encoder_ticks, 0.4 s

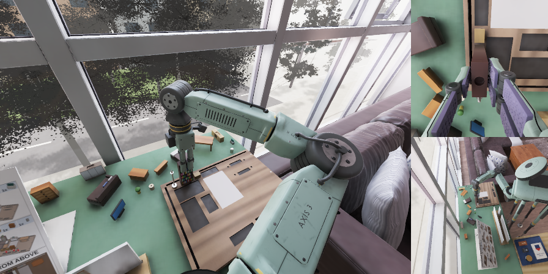R joints 55 102 -72 116 110 -100 -50, 631 40 126, 0 0 -100, -90 -43 0, 25. Torso joints 567. Base. Head -4 37. Camera 243 -6 531, 80 -6 -60, -7 -100 0
2672,3214,1234,3372,3298,905,1476,25,567,0,0,2048,2002,2471

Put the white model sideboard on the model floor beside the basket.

2653,3247,1258,3339,3333,889,1478,25,568,0,0,2048,2002,2471
